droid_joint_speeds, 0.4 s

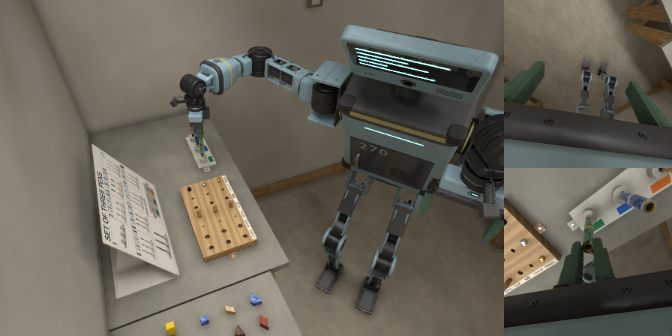R joints 114 112 -85 99 -89 93 -134, 260 -666 157, 0 0 -100, -85 -53 0, 15. L joints 142 34 -79 87 -68 115 -120, 484 193 412, 0 0 -100, 0 -100 0, 110. Torso joints 412. Base. Camera 1069 91 988, -61 -40 -68, -53 85 -2

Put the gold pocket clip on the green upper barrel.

[0.07, 0.00, -0.06, 0.00, -0.02, 0.01, 0.00, 0.89, 0.00, 0.00, 0.00, 0.00, 0.00, 0.00, 0.00, 0.00, -0.002, 0.000, 0.000, 0.000]
